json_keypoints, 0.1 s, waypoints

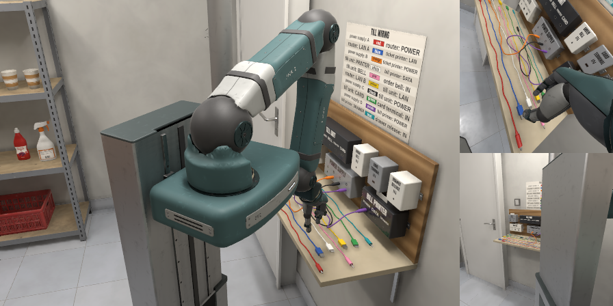R 98 392 988, 1 -2 -100, 12 99 -2, 24, tips 15 18 125, 15 72 126, 6 44 74. Base. Camera 452 -522 1664, -53 74 -41, 82 57 -3
{"arm": {"points": [97.0, 393.9, 1108.1, 95.9, 369.5, 988.5, 101.0, 413.6, 987.8], "thumb": [15.2, 18.3, 124.6], "index": [15.4, 71.7, 125.8], "middle": [6.1, 43.6, 74.4]}, "base": [0.0, 0.0, 0.000]}

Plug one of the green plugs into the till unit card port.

{"arm": {"points": [134.9, 400.5, 1095.9, 121.0, 390.8, 976.0, 131.1, 421.4, 976.7], "thumb": [15.6, 28.8, 122.2], "index": [16.4, 57.4, 122.9], "middle": [6.1, 43.6, 73.5]}, "base": [0.0, 0.0, 0.001]}
